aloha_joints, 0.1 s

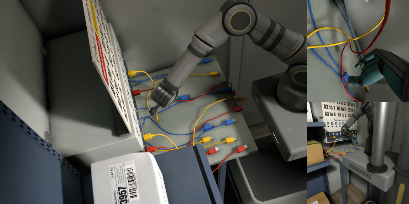R joints 39 49 40 96 -70 83 111, 436 -167 893, -38 -2 -93, 5 -100 0, 15, tips 13 20 104, 13 58 106, 5 37 62. Torso joints 578. Base. Camera 509 484 1883, 2 -55 -84, -96 23 -17
[0.677, 0.857, 0.704, 1.673, -1.220, 1.445, 1.932, 0.18, 0.013, 0.020, 0.104, 0.013, 0.058, 0.106, 0.005, 0.037, 0.062, 0.578, 0.000, 0.000, 0.000]

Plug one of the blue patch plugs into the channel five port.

[0.672, 0.865, 0.699, 1.671, -1.225, 1.439, 1.940, 0.18, 0.013, 0.021, 0.104, 0.013, 0.058, 0.105, 0.005, 0.037, 0.062, 0.578, 0.000, 0.000, 0.000]
